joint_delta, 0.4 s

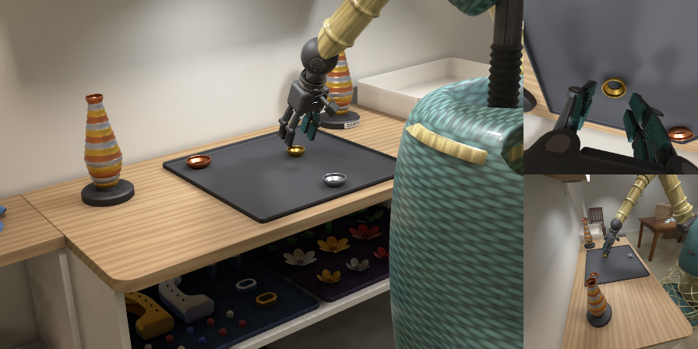R joints 149 14 8 110 -52 -21 47, 795 -259 66, 42 -4 -91, 9 100 0, 56. Torso joints 496. Camera -550 918 669, 73 -57 -37, -63 -77 -5

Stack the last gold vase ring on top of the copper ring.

R478484489505479532530500 T501
